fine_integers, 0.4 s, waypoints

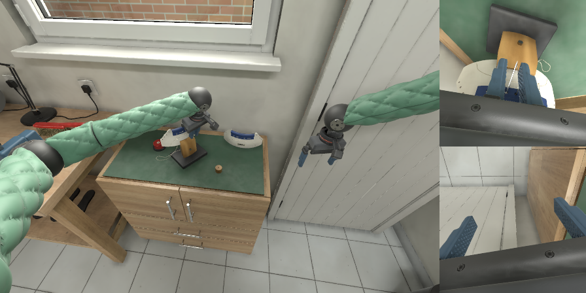R 589 -420 166, 0 0 -100, 0 100 0, 110. L 785 50 174, 23 19 -95, -64 77 0, 17. Base. Camera 146 -10 725, 71 -6 -70, -9 -100 0
58861,-41975,16561,-13,-31399,-65,11000,78502,5043,17402,-9642,26843,1505,1748,0,0,0

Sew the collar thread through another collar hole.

58868,-41967,16562,-13,-31398,-53,11000,77487,4333,16593,-9036,26585,1565,1748,2,1,0
